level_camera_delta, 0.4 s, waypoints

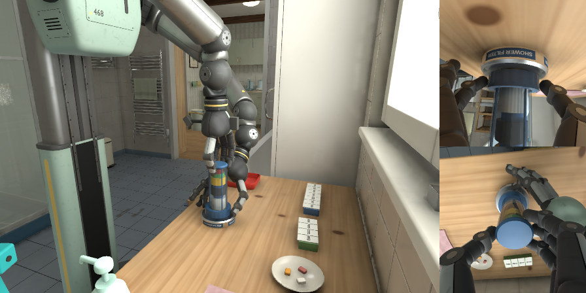R -7 227 662, 1 100 1, 37 -1 93, 44, tips 0 -29 143, 23 22 145, 0 33 146, -23 23 145. L -3 347 670, -37 71 -60, 85 0 -53, 73, tips 0 48 145, 23 -78 145, 0 -43 147, -23 -77 145. Base. Camera 385, 0 25 97, 100 0 0

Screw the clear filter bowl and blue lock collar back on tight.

R497510501499500501485t500536484i500485496m500474493r500484495 L497498498500423499510t500503500i500481489m500493500r500482490 B500500500
